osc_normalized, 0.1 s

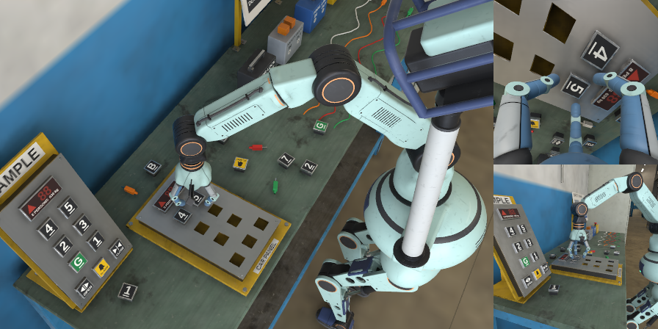R 453 354 59, 0 0 -100, 100 -1 0, 60, tips 0 -36 146, 33 19 147, -34 20 147. Base. Camera -20 957 1263, 28 -51 -81, -87 -50 2

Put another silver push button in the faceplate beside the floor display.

[-0.030, -0.036, 0.065, 0.000, 0.000, 0.000, 0.18, 0.000, 0.000, 0.000, 0.000, 0.000, 0.000, 0.013, -0.009, -0.001, 0.000, 0.000, 0.000]
